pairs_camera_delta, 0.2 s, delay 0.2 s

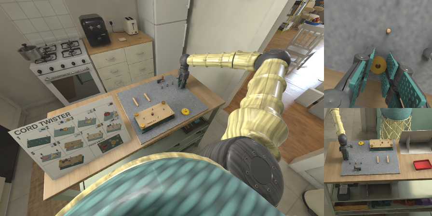R 170 -195 1029, -1 65 76, -50 -66 56, 23. Base. Head -36 50. Camera 1593, 0 -65 -76

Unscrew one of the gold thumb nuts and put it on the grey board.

position x=+1 y=+1 z=+3 rotation rx=+0.0 ry=+0.3 rz=-0.3 grip=+16
